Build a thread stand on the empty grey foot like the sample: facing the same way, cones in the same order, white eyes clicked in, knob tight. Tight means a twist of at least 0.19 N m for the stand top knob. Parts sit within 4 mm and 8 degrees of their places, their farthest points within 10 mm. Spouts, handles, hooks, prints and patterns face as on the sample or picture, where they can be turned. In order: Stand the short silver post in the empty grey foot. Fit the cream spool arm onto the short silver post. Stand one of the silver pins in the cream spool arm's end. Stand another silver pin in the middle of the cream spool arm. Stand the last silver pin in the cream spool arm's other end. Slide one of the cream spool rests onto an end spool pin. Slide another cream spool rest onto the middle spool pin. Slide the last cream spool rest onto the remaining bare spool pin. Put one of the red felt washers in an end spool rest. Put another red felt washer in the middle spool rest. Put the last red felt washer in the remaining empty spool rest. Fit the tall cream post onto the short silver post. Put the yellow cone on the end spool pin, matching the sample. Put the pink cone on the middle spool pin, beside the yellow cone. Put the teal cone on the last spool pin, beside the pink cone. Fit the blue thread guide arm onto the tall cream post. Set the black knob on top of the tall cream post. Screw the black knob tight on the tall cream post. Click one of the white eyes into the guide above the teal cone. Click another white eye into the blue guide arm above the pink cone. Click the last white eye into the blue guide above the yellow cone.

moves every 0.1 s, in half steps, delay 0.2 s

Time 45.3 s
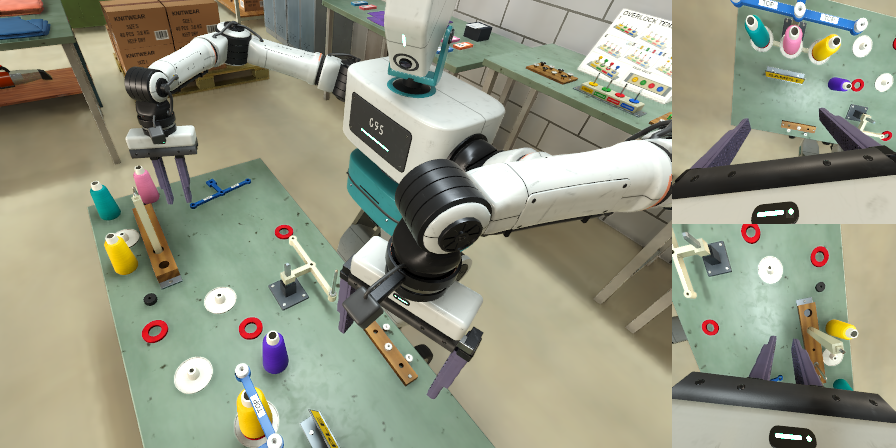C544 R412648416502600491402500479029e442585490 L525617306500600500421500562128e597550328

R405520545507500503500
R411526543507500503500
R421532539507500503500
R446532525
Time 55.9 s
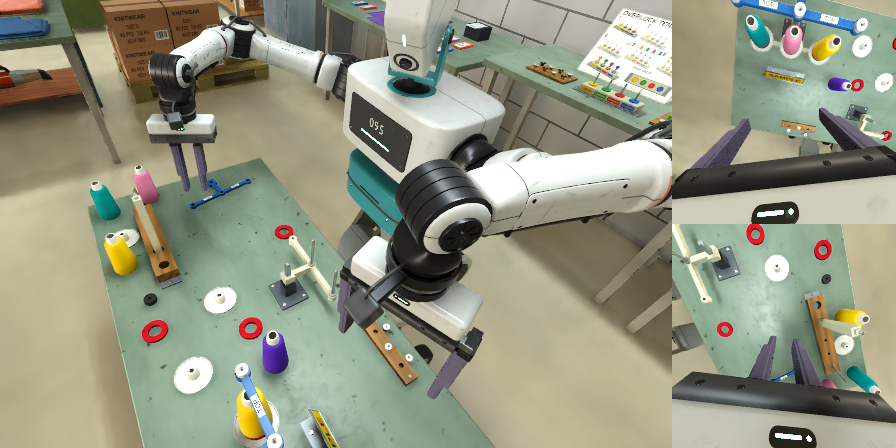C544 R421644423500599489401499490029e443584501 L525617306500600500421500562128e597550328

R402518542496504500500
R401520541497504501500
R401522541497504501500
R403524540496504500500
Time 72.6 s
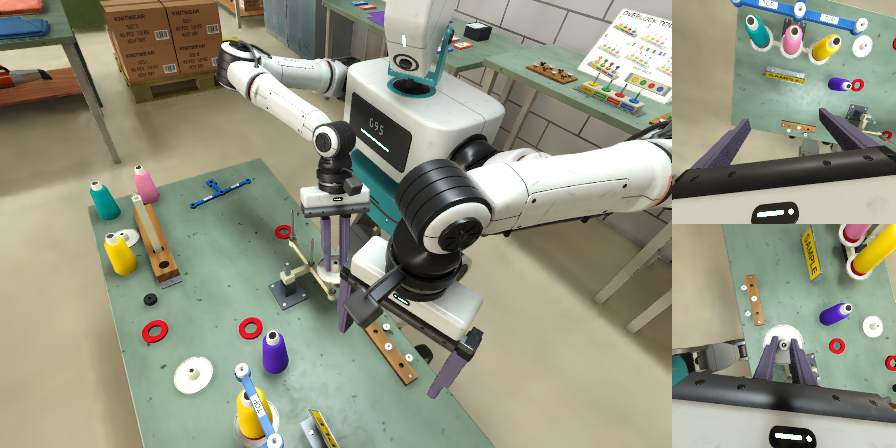C544 R510654370506593464402498479022e454582448 L525617306500600500421500562128e597550328

R501564498
R498556499
R498540499
R500524500500500500517
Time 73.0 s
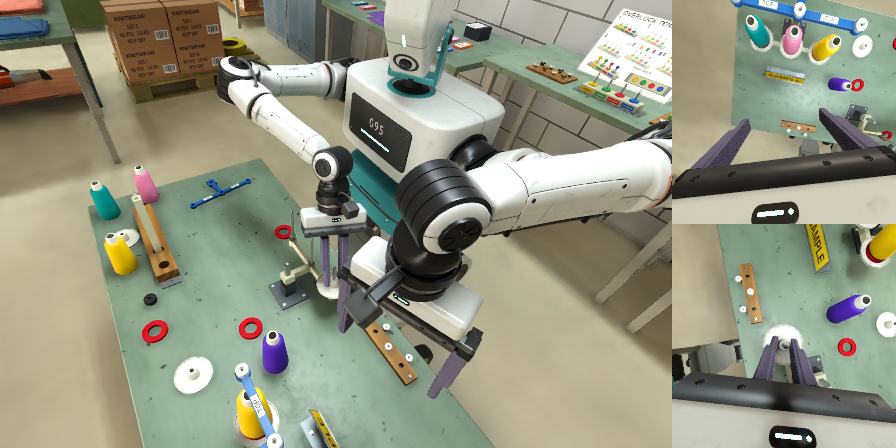C544 R510668370506593464402498479022e453589446 L525617306500600500421500562128e597550328

R500512500
hold
hold
hold
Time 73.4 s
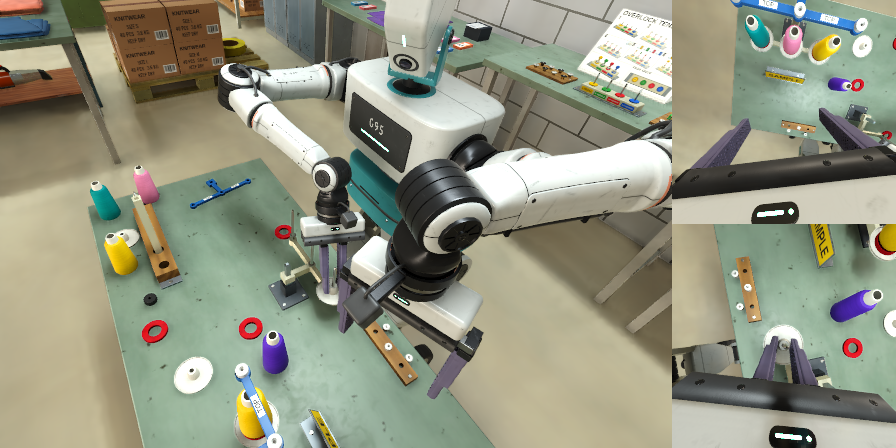C544 R510671370506593464402498479026e453591445 L525617306500600500421500562128e597550328

hold
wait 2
R500480500
R498456499498502499500
R494428498496504498500e497458518
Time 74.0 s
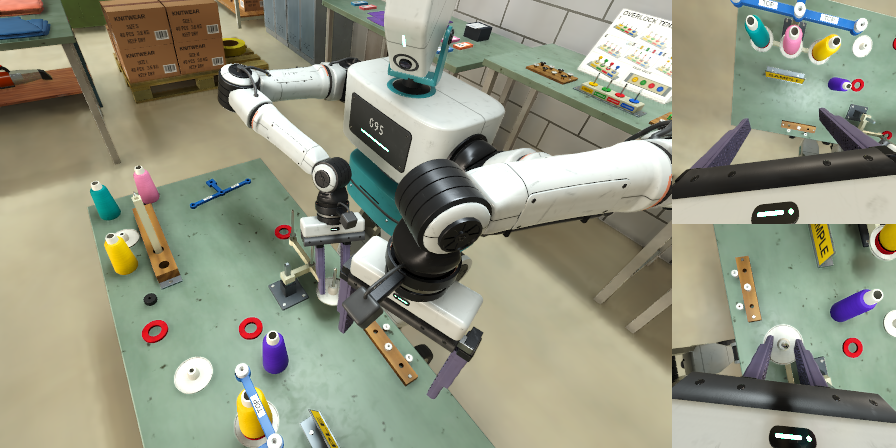C544 R510670370506593464402498479039e453590445 L525617306500600500421500562128e597550328

R492408494494504498500
R482402486494506498500
R469406481494506498500
R451422471494506500500
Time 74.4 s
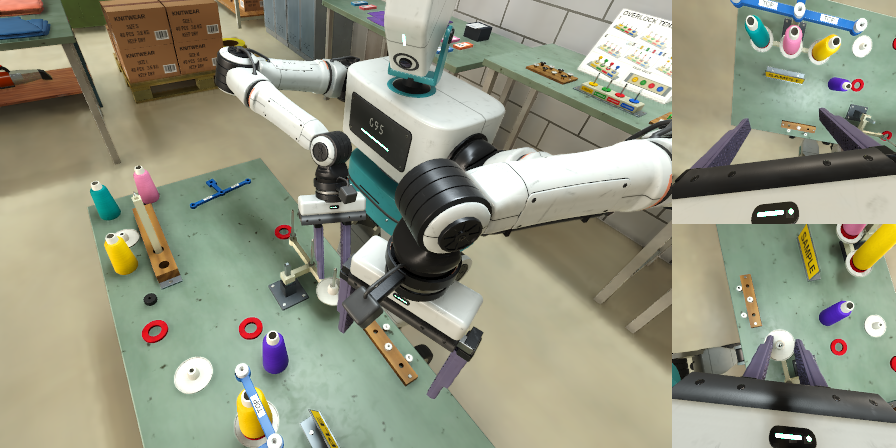C544 R508651368506592460402499482039e453581450 L525617306500600500421500562128e597550328

R432442461492506499506
R420474453492506499500
R412504450494506500500
R412528450494506500500
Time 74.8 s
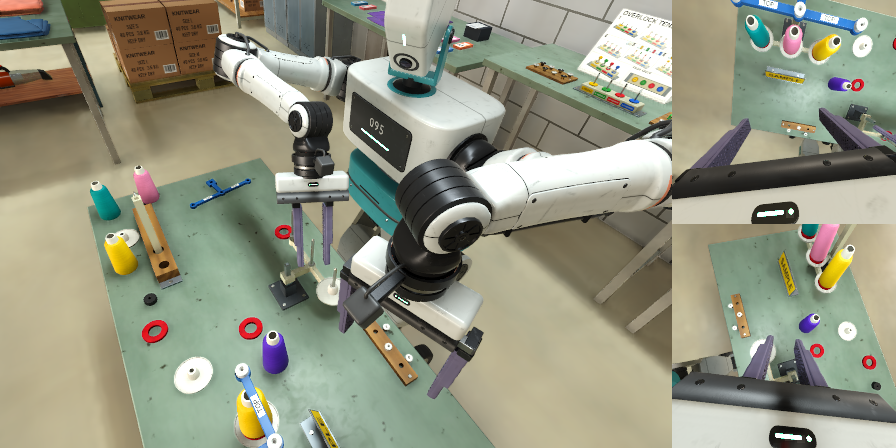C544 R494639360505589455401499487046e451579454 L525617306500600500421500562128e597550328

R416540452492506499500
R419548455492506499500
R421552456491506501500
R423556455491506501500
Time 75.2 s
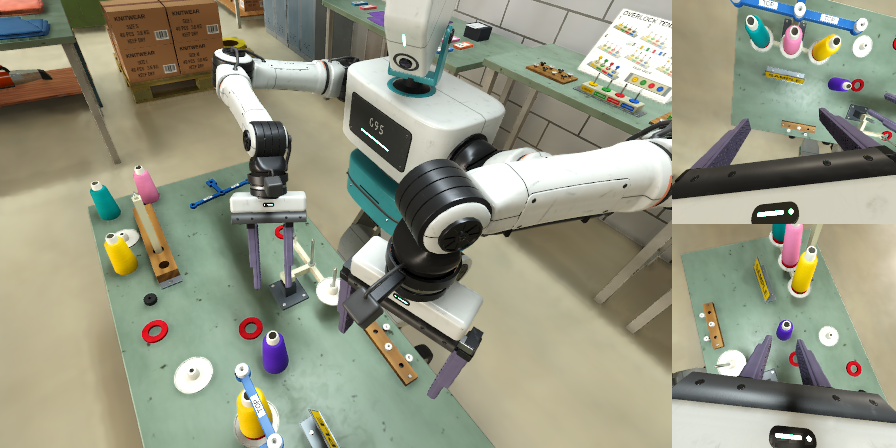C544 R475647350504587451400500491045e449588454 L525617306500600500421500562128e597550328

R425558456493506501500
R426560458494506500500
R426560458492506499500
R426562458491506501500
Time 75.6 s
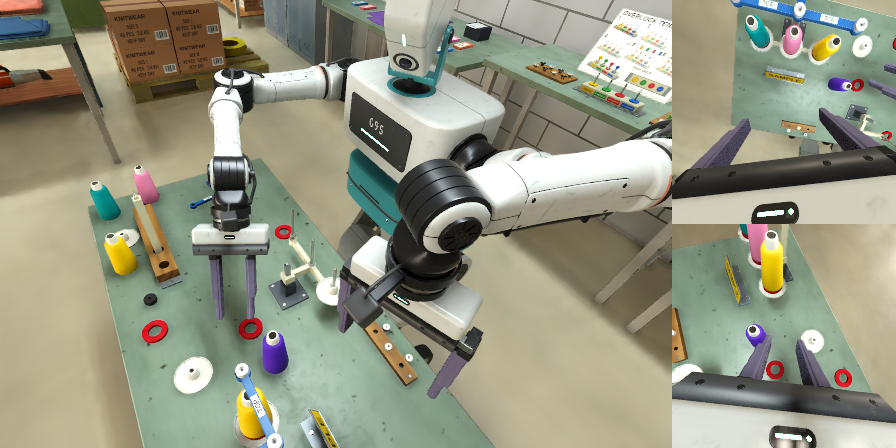C544 R459659340503585447400500495045e449599451 L525617306500600500421500562128e597550328

R433564459491506501500
R438566461491506501500
R447566467493506501500
R466554477495506502500
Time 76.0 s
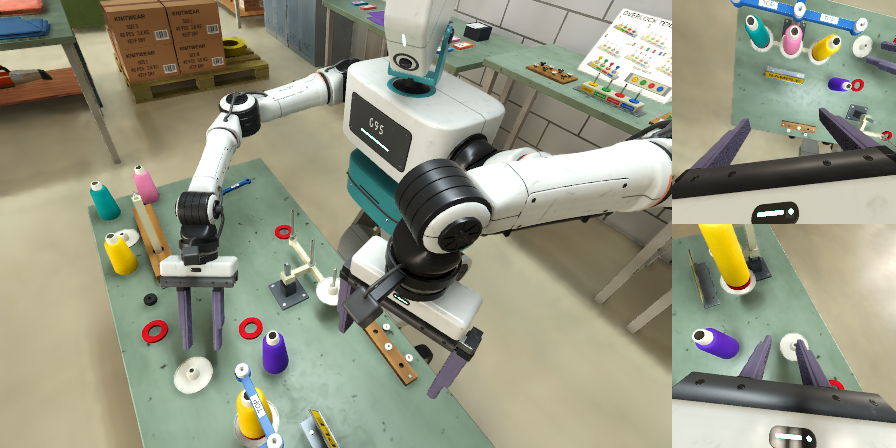C544 R443674331501582442400500499045e454610444 L525617306500600500421500562128e597550328

R486536488496504500500
R495516496
hold
R501498498499500502500
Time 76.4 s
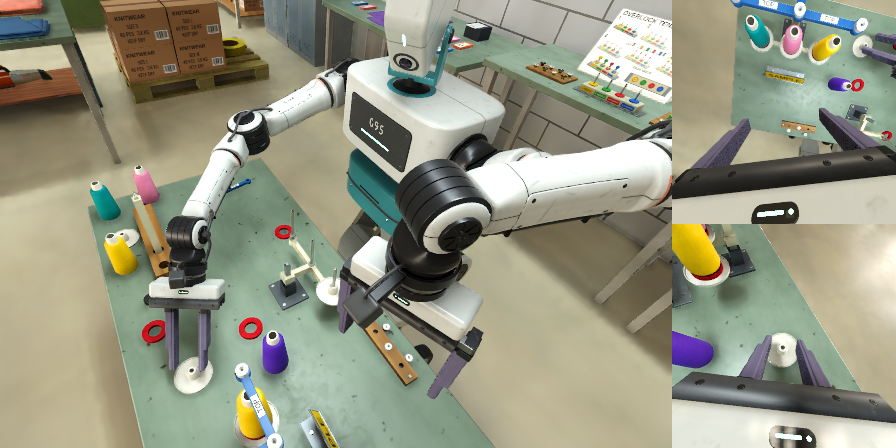C544 R439682329500580440400501502045e457616441 L525617306500600500421500562128e597550328

hold
hold
R500500500
hold
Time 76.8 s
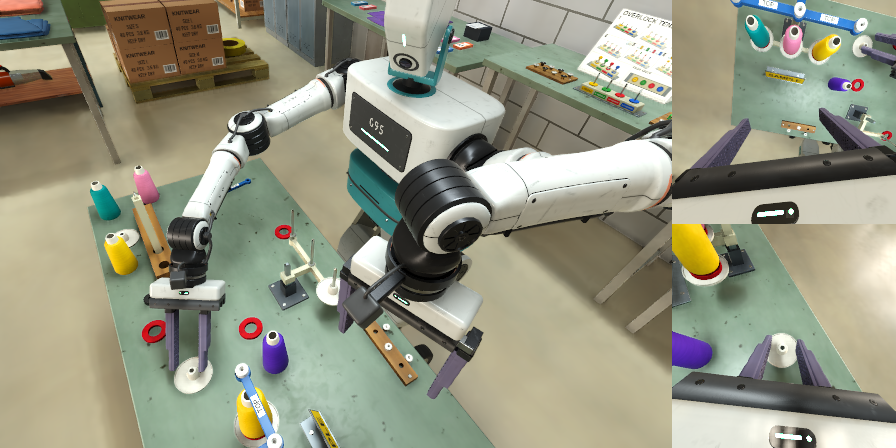C544 R439682328499580440400500502045e457616441 L525617306500600500421500562128e597550328

hold
R502518501
R503534499
R503536499
R500528500
R499516502
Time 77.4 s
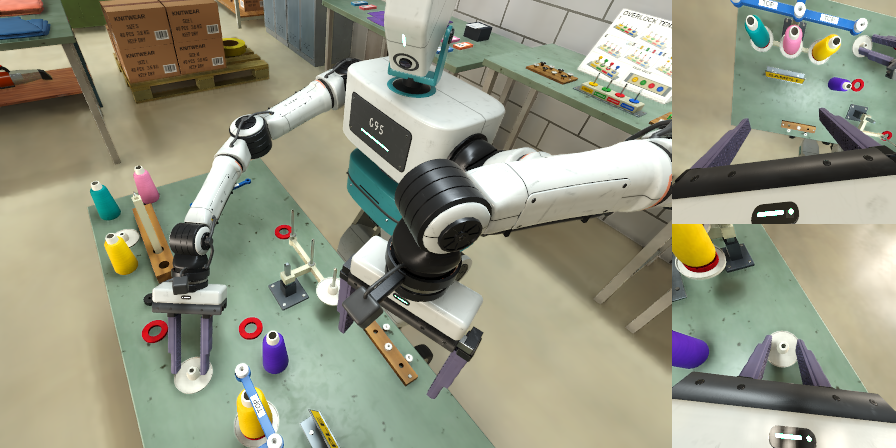C544 R439688328499580440400500502045e459619440 L525617306500600500421500562128e597550328

R500506500
hold
R500500500500500500460
R500500500500500500460
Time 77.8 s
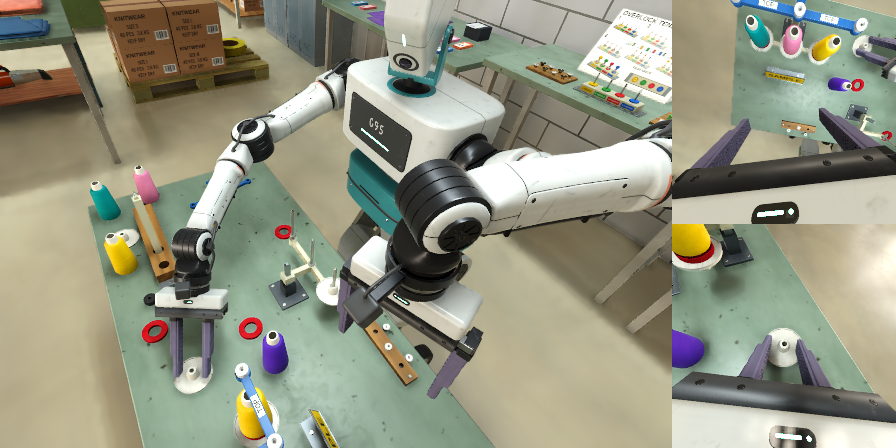C544 R439690328499580440400500502045e459620440 L525617306500600500421500562128e597550328

R500500500500500500460
hold
R500500500500500500465
hold
hold
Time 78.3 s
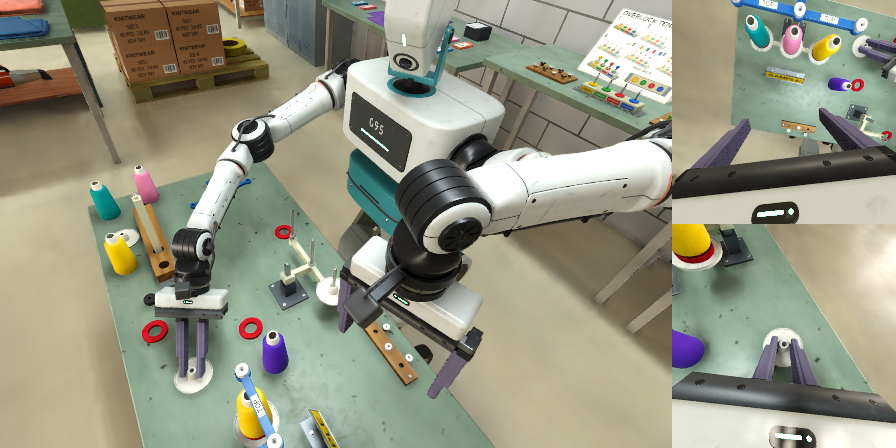C544 R439690328499580440400500502023e459620440 L525617306500600500421500562128e597550328

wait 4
R503480503500496500500
R510458508500488500500
R526440526500478500500
R546430541500470500500
R557430556501468498500
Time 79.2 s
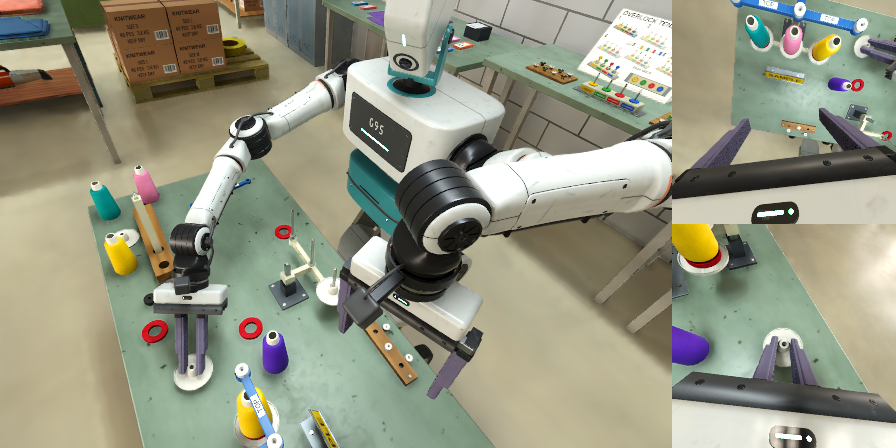C544 R441684330502580440400500495023e455617444 L525617306500600500421500562128e597550328

R563436561503466499500e464464561
R566442565502464501500
R569446568501464498500
R570450571501466498500
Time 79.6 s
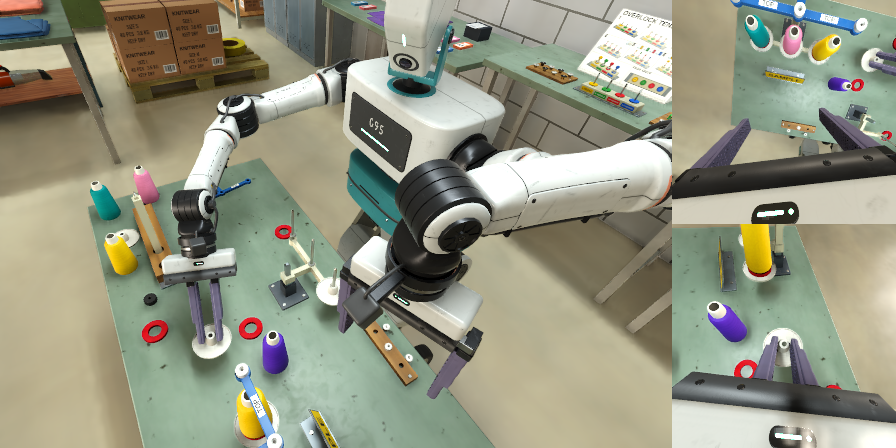C544 R453669342516580442404499472023e447609457 L525617306500600500421500562128e597550328

R569452572502466501500
R570454571502464501500
R570454571501464498500
R571456573501464498500
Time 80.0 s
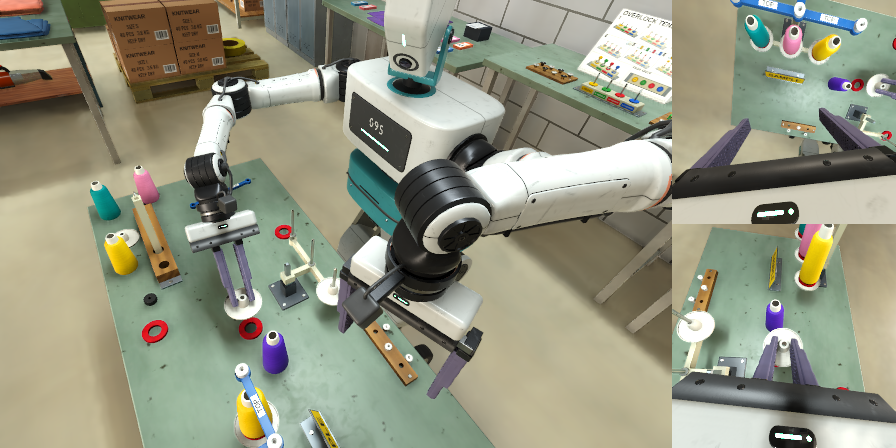C544 R467658358529580448414498449023e443606469 L525617306500600500421500562128e597550328

R571458575500464500500
R572460576500464500500
R572464576503466499500
R571474575503466499500e497488523
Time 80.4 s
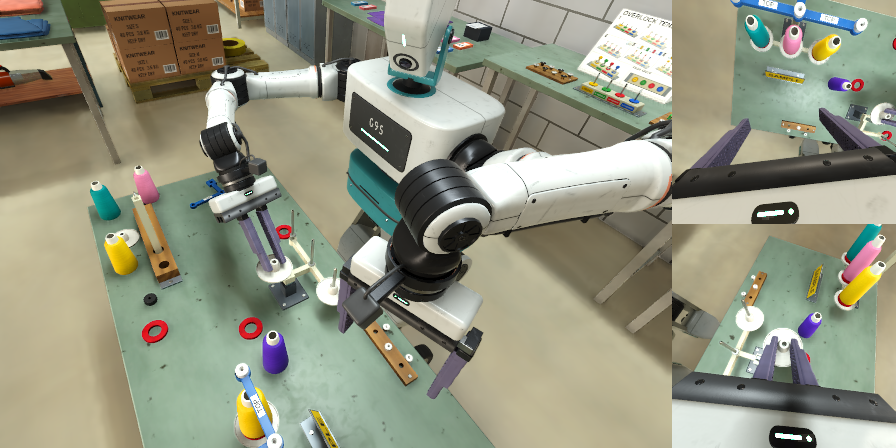C544 R482649374541580457431497428023e441603477 L525617306500600500421500562128e597550328

R566486571501468498500
R545504549501478498500
R523518523500486500500
R510518508
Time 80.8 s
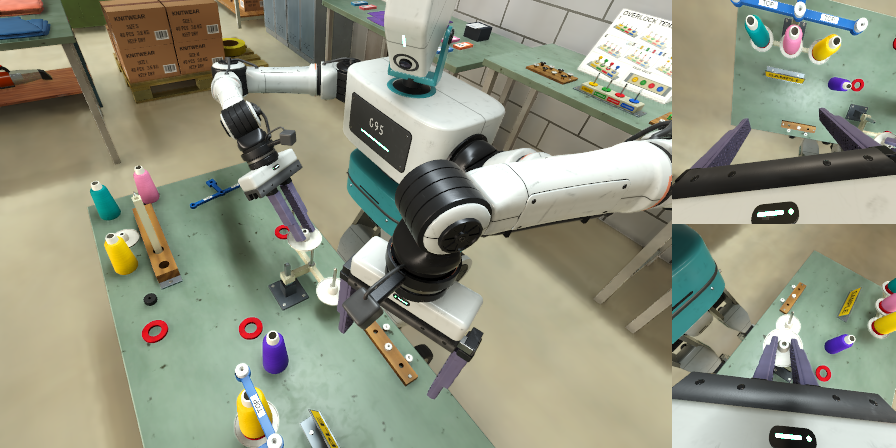C544 R497644389550581468449497414023e440602482 L525617306500600500421500562128e597550328

hold
hold
hold
hold
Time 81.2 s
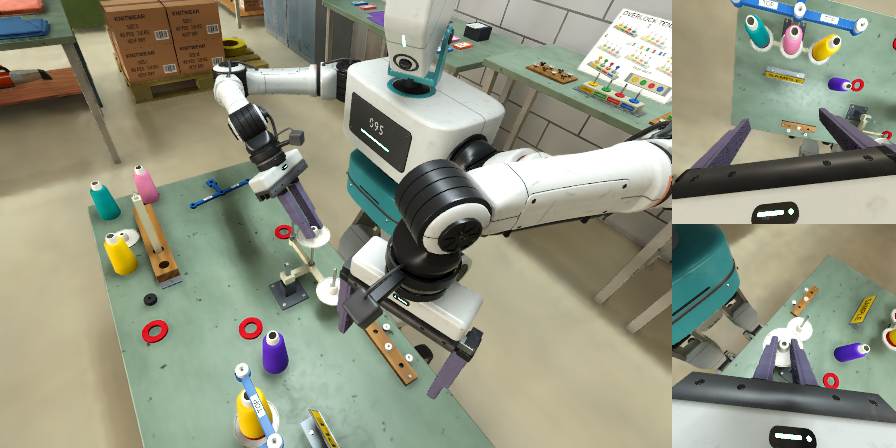C544 R498647391551581470453497412023e440604482 L525617306500600500421500562128e597550328

R500504500
R500510500
R500516500
R498518499
R498528499
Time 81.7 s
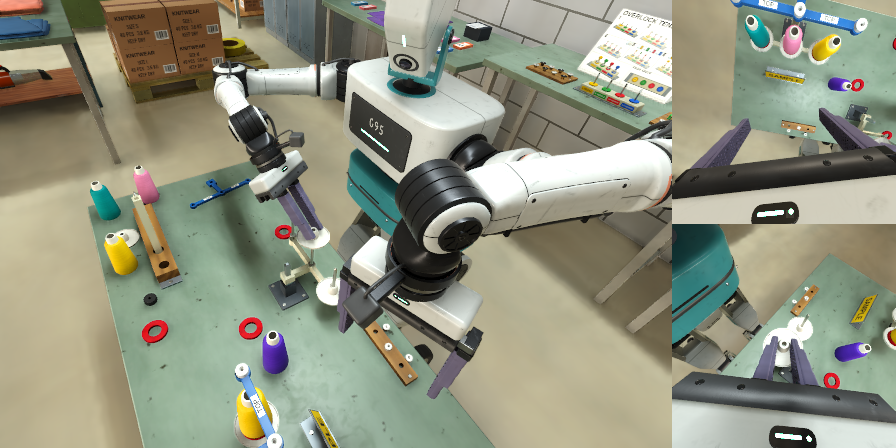C544 R498649391551581470453497412023e440605482 L525617306500600500421500562128e597550328

R498540499
R498556499
R498566499
R498566499
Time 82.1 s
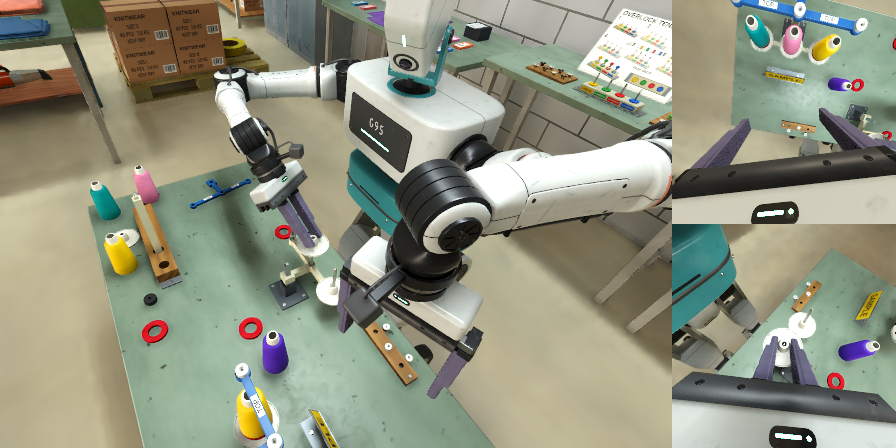C544 R498658391551581470453497412023e441609482 L525617306500600500421500562128e597550328

R498556499502500501500
R500540500
R500524500500500500516
R500512500
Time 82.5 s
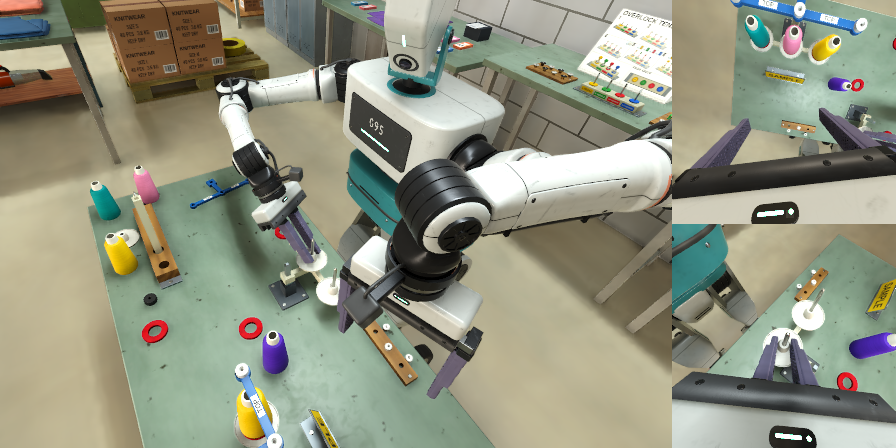C544 R498670391551581471453498412023e442615482 L525617306500600500421500562128e597550328

hold
hold
hold
hold
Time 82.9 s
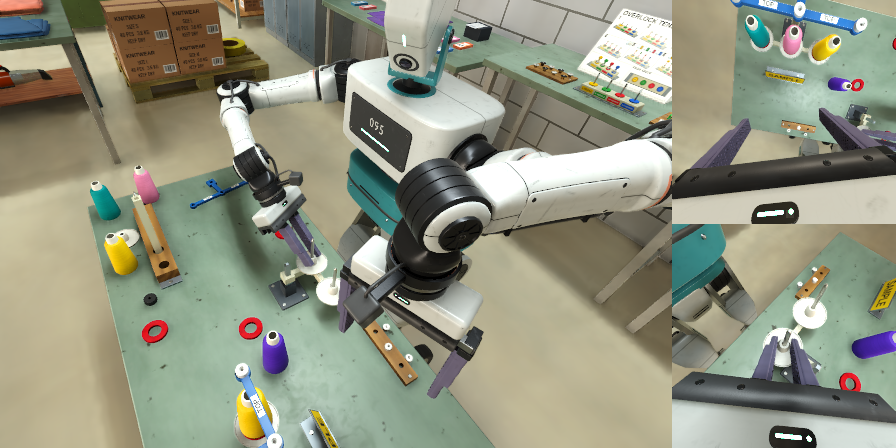C544 R498671391551581471453498412039e442616483 L525617306500600500421500562128e597550328

hold
hold
R500482500e497480497
R496460500500502500500e495470502
R479444509501514503500e494466526
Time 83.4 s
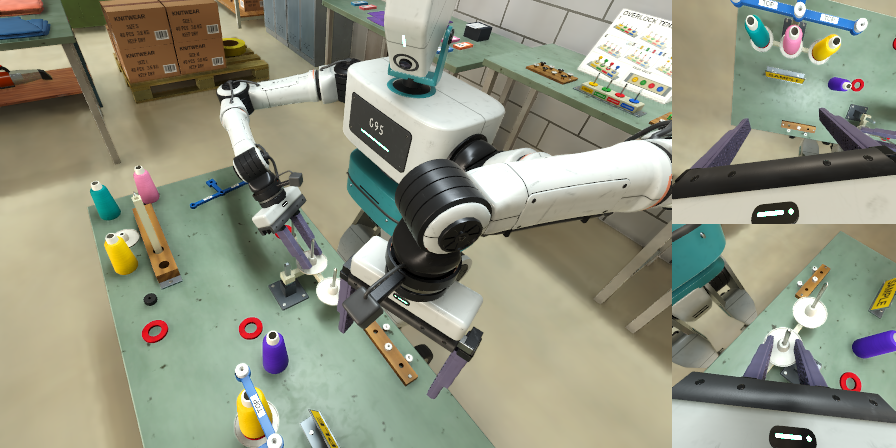C544 R498670391551581471453498412039e442615482 L525617306500600500421500562128e597550328

R457440519503526503500
R433456531503532503500
R414478540503534503500
R408496544505536504500
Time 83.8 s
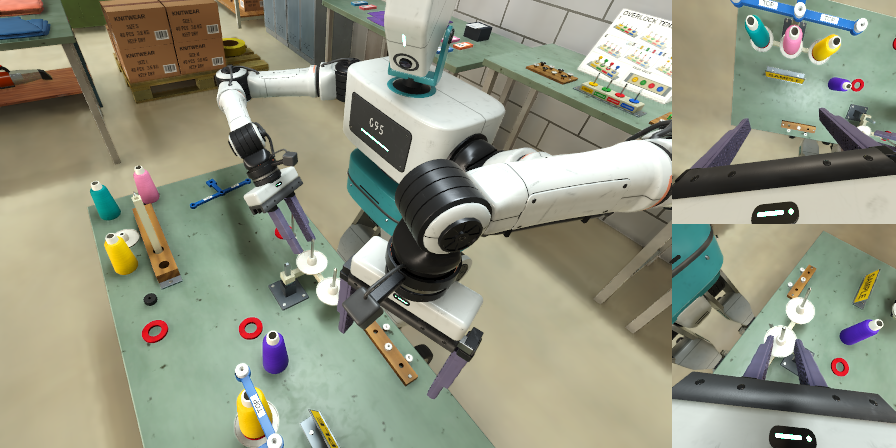C544 R489658395544582464439498421039e441607492 L525617306500600500421500562128e597550328

R406504543506536502500
R406512543506536502500
R407516546506536502506
R407520546505534504500
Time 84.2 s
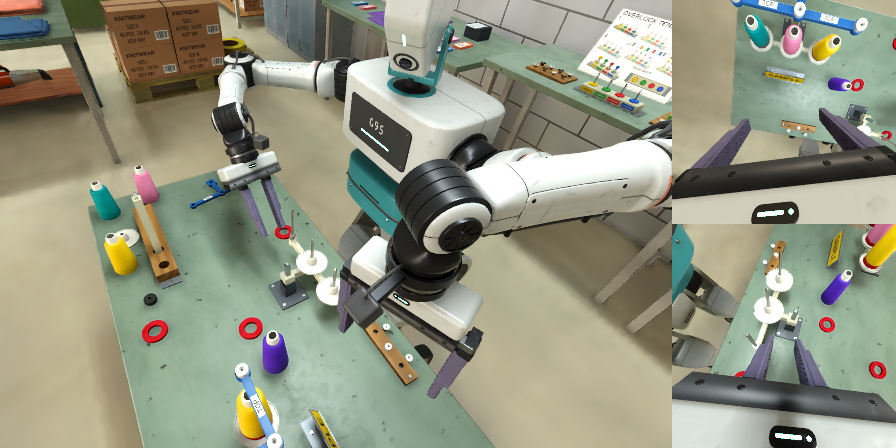C544 R468659404531584456420499441039e443606508 L525617306500600500421500562128e597550328

R407522546505534504500
R408522544507536503500e517492542
R406522543508536501500e514490530
R405520540506536500500
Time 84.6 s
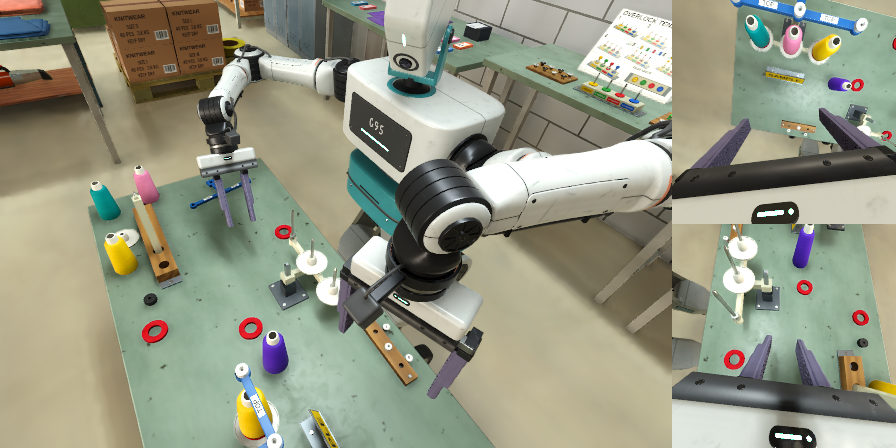C544 R448663414517587453407499464045e448605520 L525617306500600500421500562128e597550328

R404520538506536502500
R402520537506536502500
R402518533506536500500
R399514529506536500500
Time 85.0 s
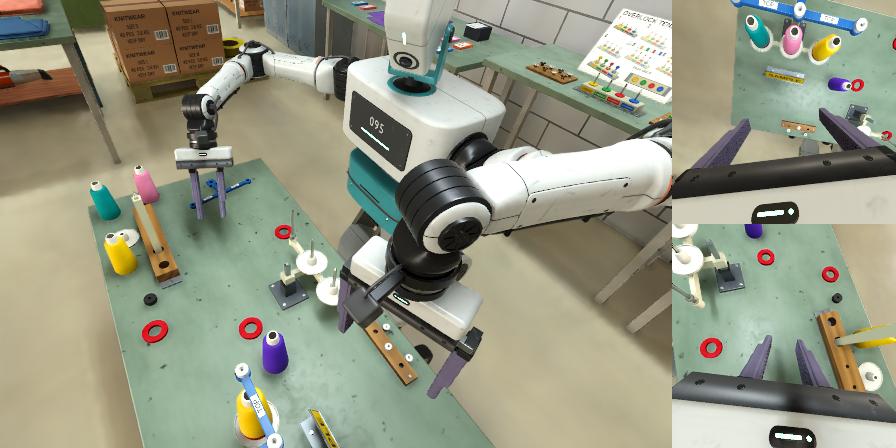C544 R426668422504589454400499491045e450605524 L525617306500600500421500562128e597550328

R399512523506536500500
R398510516506536500500
R395508508506536500500
R396504495504536500500
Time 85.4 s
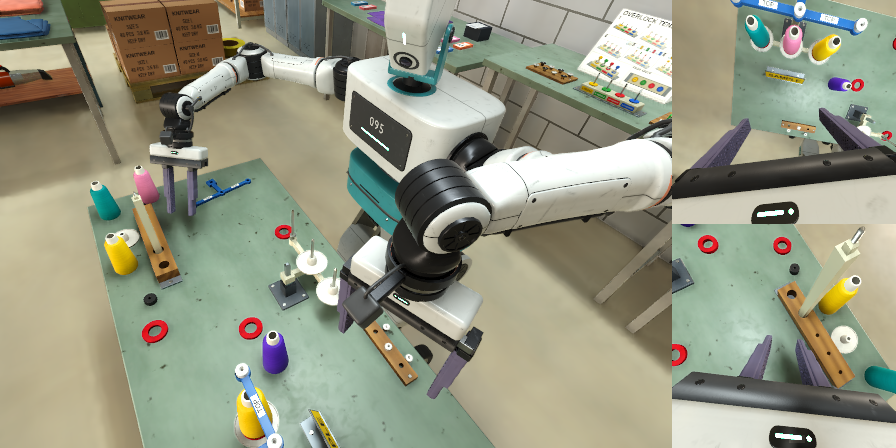C544 R404671427493591459402500518045e447606519 L525617306500600500421500562128e597550328

R398500484504536500500e475492431
R401504478506536500500
R403512477506536500500
R416532478505534498500
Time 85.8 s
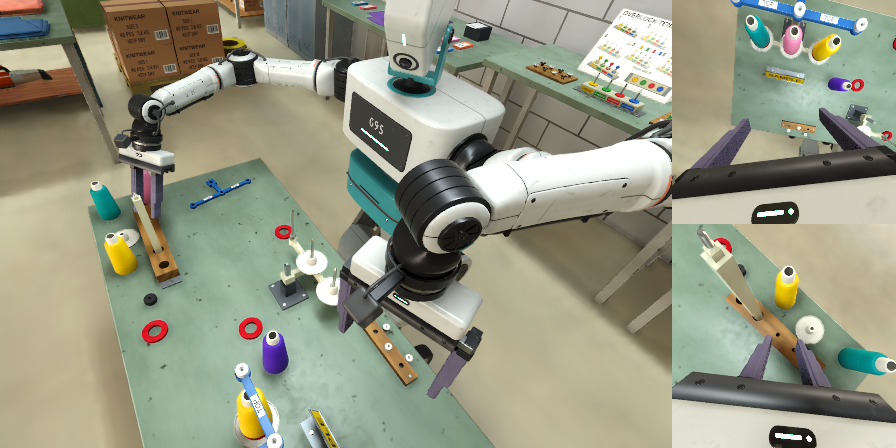C544 R379672424483593467412500547045e442605504 L525617306500600500421500562128e597551328

R432550482504532500500
R459550489502524501500
R483538495502514501500
R496520498502506501500
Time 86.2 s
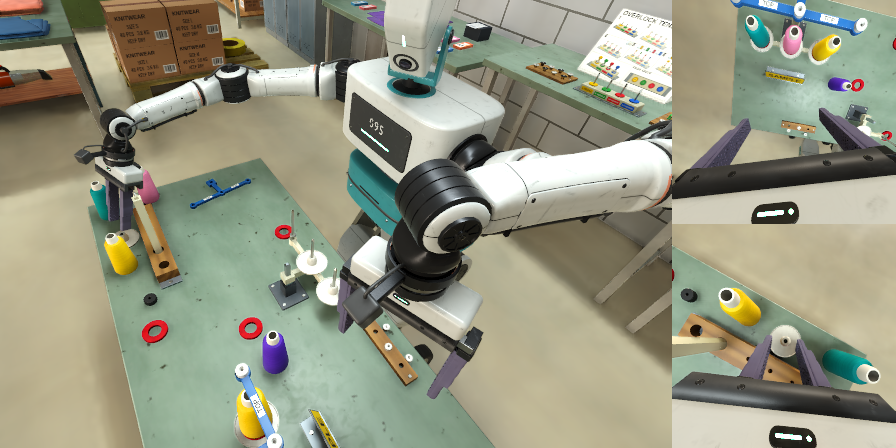C544 R367681421479594473422501563045e441609485 L525617306500600500421500562128e597550328

hold
hold
hold
hold
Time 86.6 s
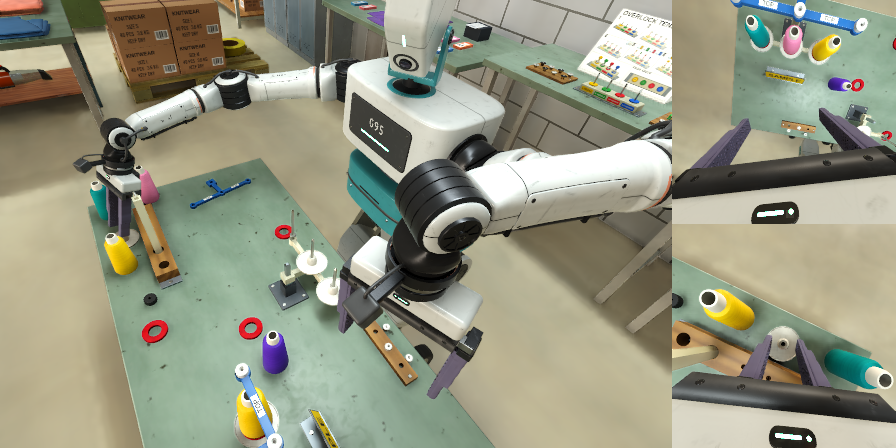C544 R367683421478594474424500565045e441610484 L525617306500600500421500562128e597550328

R498516499
R499532497499502502500
R501536498
R502528501
R500516500
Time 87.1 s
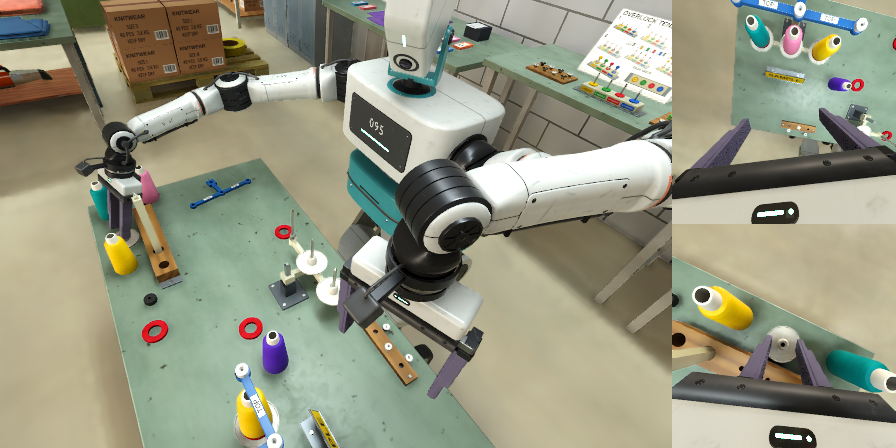C544 R367687421477594474425500566045e441613483 L525617306500600500421500562128e597550328

hold
hold
R502500501500500500460
R500500500500500500460
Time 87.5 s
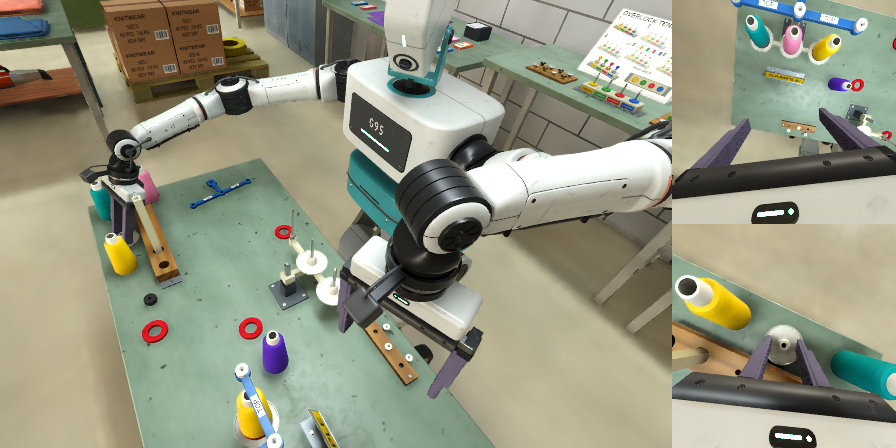C544 R367690421477594474425500566045e441614483 L525617306500600500421500562128e597550328

R500500500500500500460
hold
R500500500500500500476
hold
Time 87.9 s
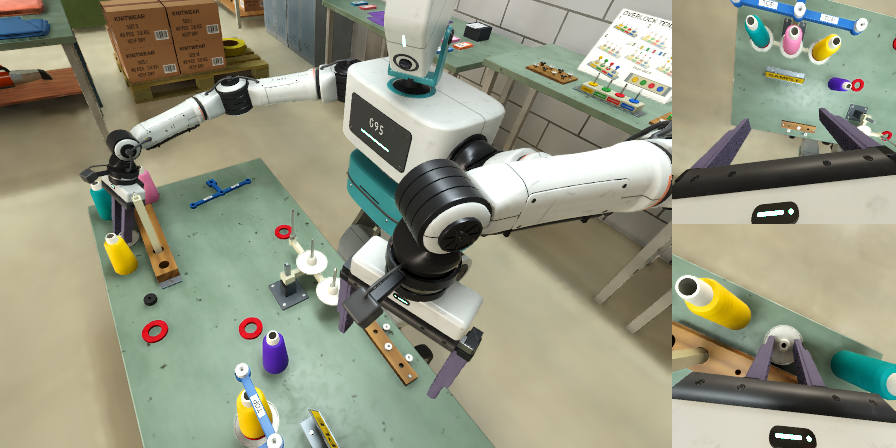C544 R367690421477594474425500566023e441614483 L525617306500600500421500562128e597550328

R500500500
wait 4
R500476500500496500500
R502450501500492500500
R507420499500486500500
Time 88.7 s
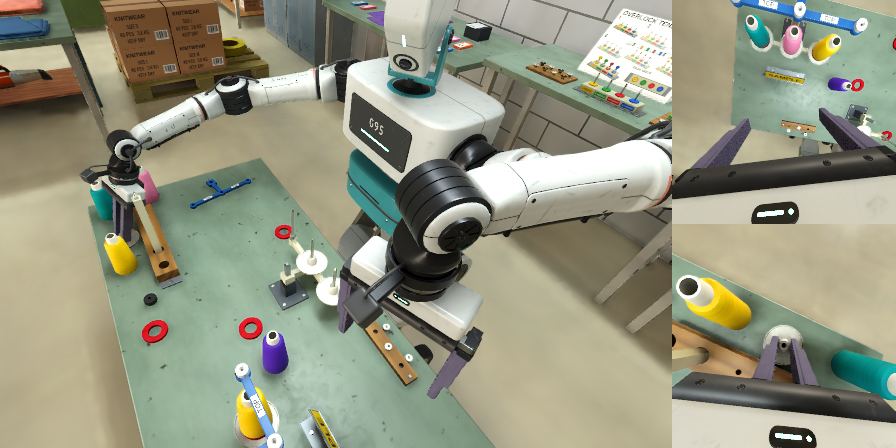C544 R367689421477594474424500565023e441613483 L525617306500600500421500562128e597550328

R515400500500480500500
R525390502500478500500
R536394507501478498500
R551402508501476498500
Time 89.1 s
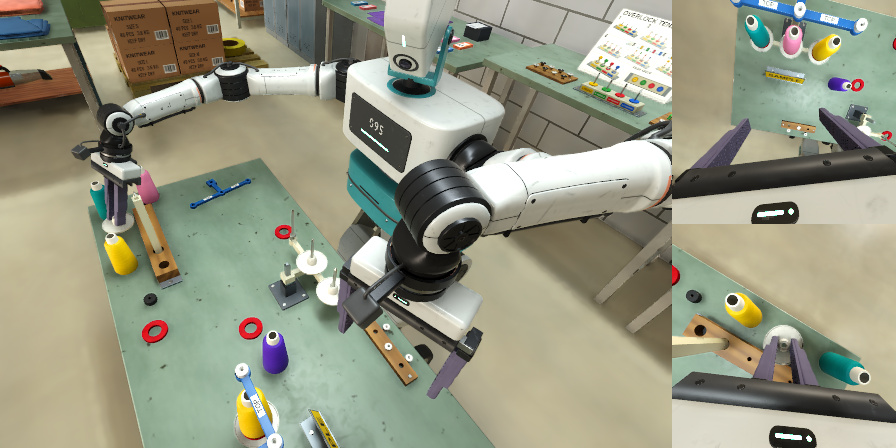C544 R370668421480594471416499554023e440604490 L525617306500600500421500562128e597550328

R565412510500476500500
R581426514500478500500
R593440517501478498500
R603458517501476498500e520482567
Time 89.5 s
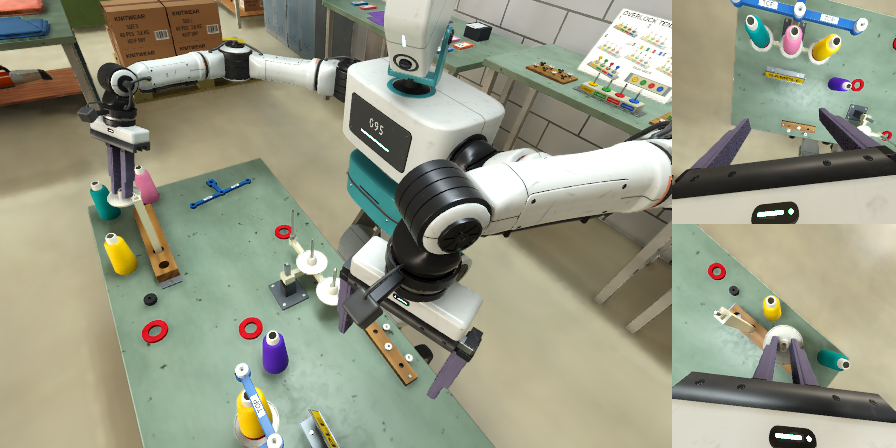C544 R384649424484594468408498539023e442596502 L525617306500600500421500562128e597550328

R610474518499476497500
R613488519500476496500
R613496519502476496500
R615498516501476498500
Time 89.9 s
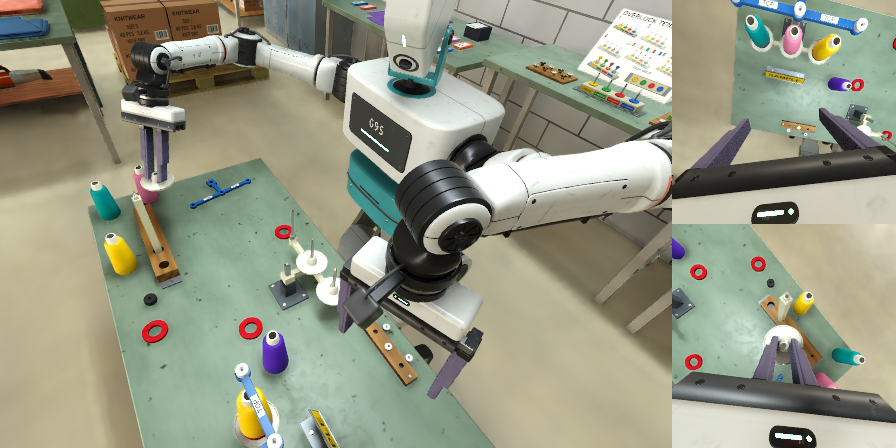C544 R407642428490594466402498522023e446594517 L525617306500600500421500562128e597551328

R616500512501478498500
R616500507499478497500
R617500501499476497500
R615498494501476498500e506494511
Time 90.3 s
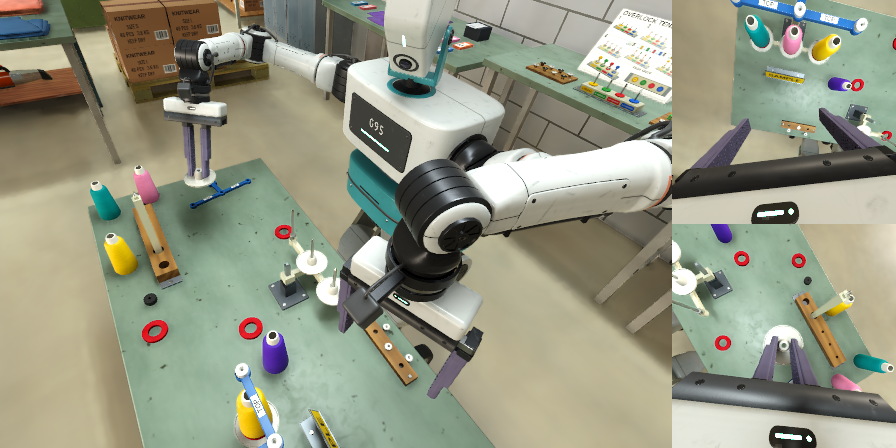C544 R432641431496594465400497505023e451595526 L525617306500600500421500562128e597551328

R615498485501476498500e498488495
R613496474501476498500e488484478
R609494461499478497500
R602494447499478497500
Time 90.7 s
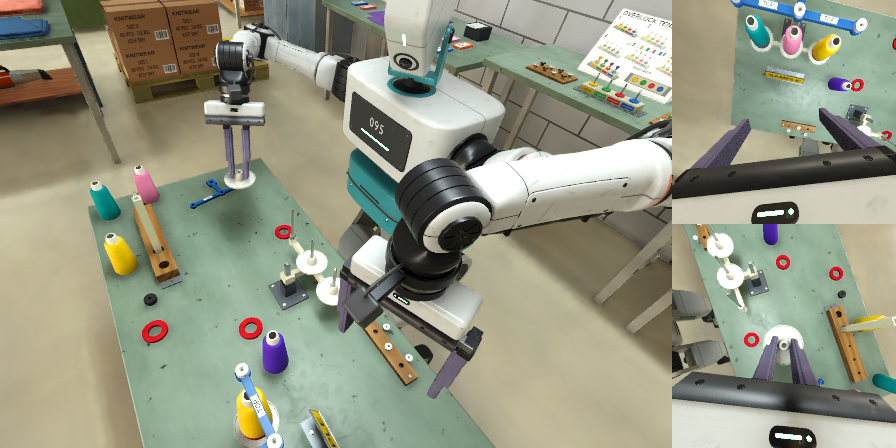C544 R457641429502594465401497487023e451593525 L525617306500600500421500562128e597550328

R595498438501476498500
R587512437500476500500
R577524441498480499500
R550534463498486499500
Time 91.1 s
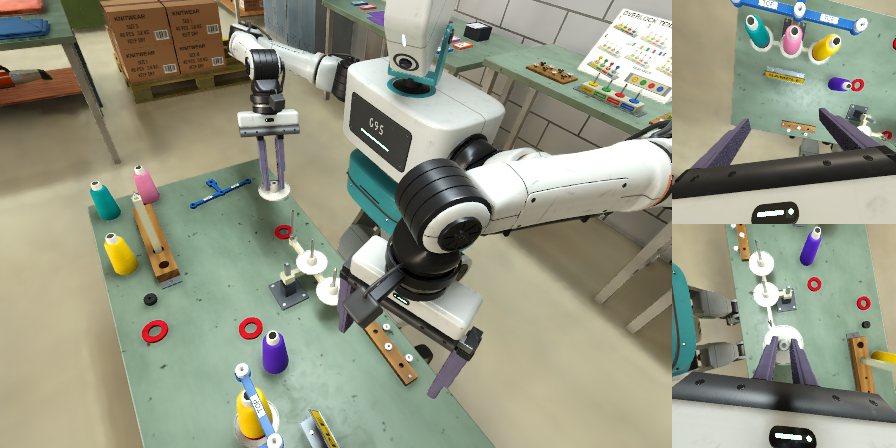C544 R478641416508594467405497470023e444589507 L525617306500600500421500562128e597550328

R522536483498490499500
R506522496
hold
hold
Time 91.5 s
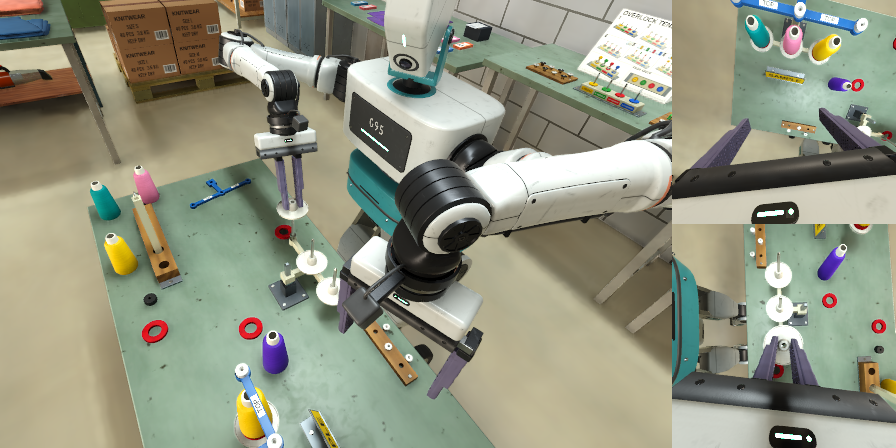C544 R485647411511594467407497463023e442592499 L525617306500600500421500562128e597550328

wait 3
R498504499501500498500
R496510498e502500496
R498514499e502500496
R501516498e501502498
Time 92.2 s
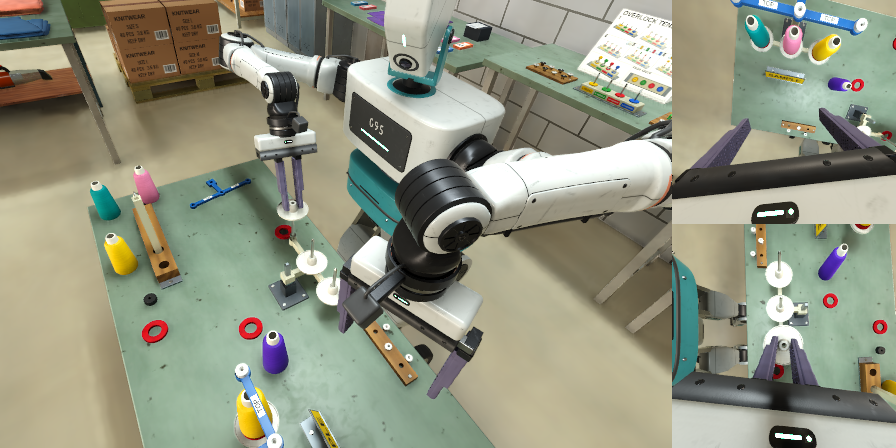C544 R484648411512594467407498463023e442592500 L525617306500600500421500562128e597550328

R500528500
R500538500
R500554500
R498566499
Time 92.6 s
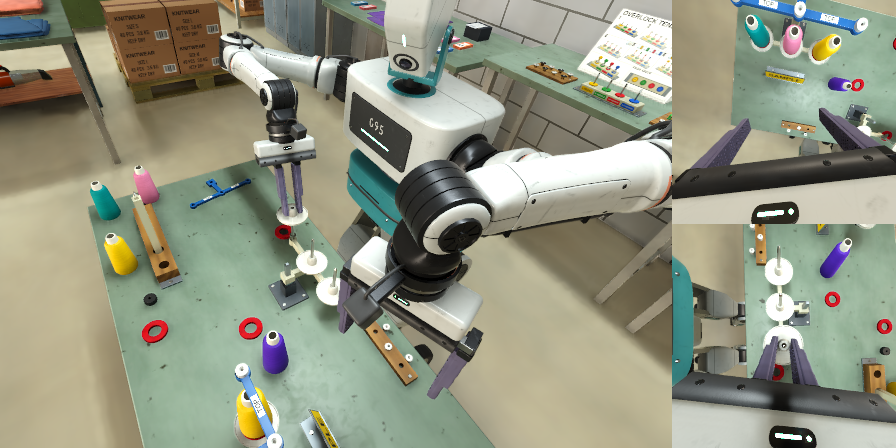C544 R484653411511594467407498463023e441594500 L525617306500600500421500562128e597550328

R497566501
R499556502
R500540500
R500524500502500501517
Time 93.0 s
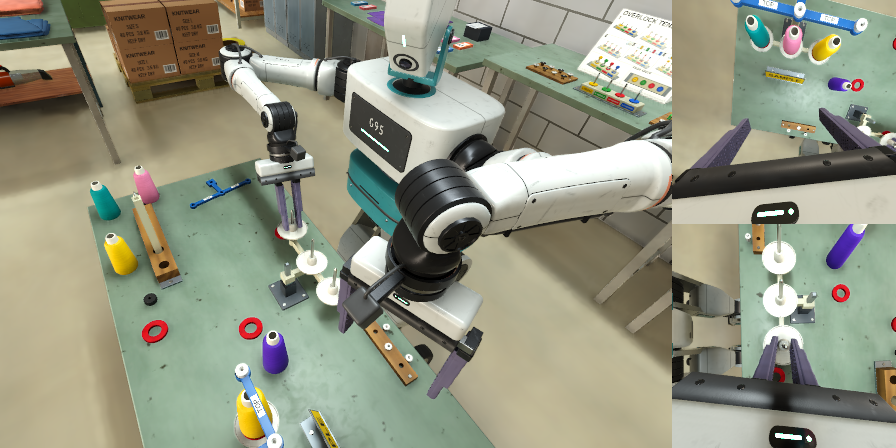C544 R484667411512594467407499463023e441602500 L525617306500600500421500562128e597550328

R498512499
R500506500
hold
R500500500
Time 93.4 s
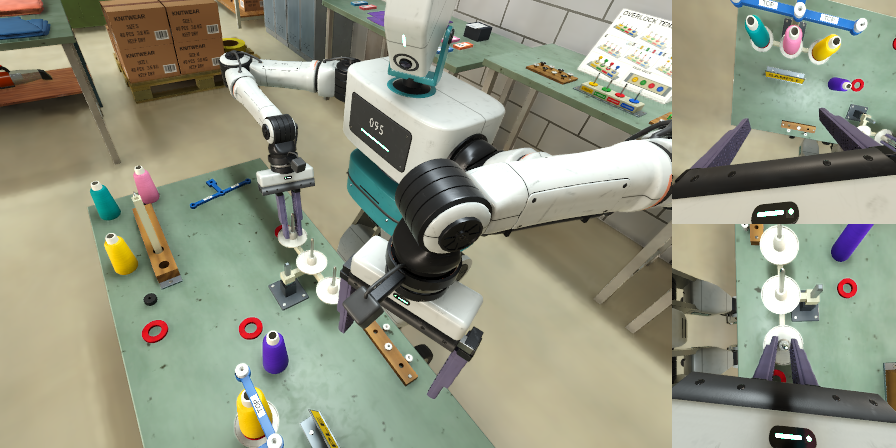C544 R484671411512594468407499463029e441604499 L525617306500600500421500562128e597550328

hold
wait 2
R499480502
R496462509502498501500
R486468540507494503500
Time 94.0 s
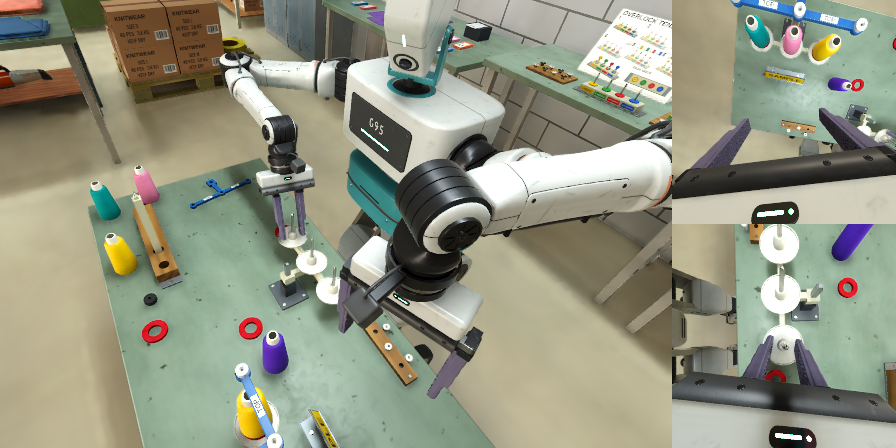C544 R484670411512594468407499463040e441603499 L525617306500600500421500562128e597550328

R474488572511492505530e514480560 Le498500499
R472522584514490504500e517496572
R474554578514490504500e518514560
R480578559514490504500
